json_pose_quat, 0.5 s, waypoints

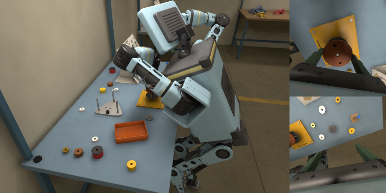R 264 -394 266, 0 0 -100, 0 -100 0, 110. L 325 -74 93, 0 1 -100, 93 -36 0, 88. Base. Camera -29 984 774, 30 -77 -56, -94 -35 -1
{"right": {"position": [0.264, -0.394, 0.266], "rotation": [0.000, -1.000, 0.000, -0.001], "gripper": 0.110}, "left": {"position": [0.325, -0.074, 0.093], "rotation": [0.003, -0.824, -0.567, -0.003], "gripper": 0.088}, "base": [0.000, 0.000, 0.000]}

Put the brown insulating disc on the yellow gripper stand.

{"right": {"position": [0.264, -0.394, 0.267]}, "left": {"position": [0.325, -0.074, 0.064], "rotation": [-0.002, -0.823, -0.568, -0.002], "gripper": 0.078}}
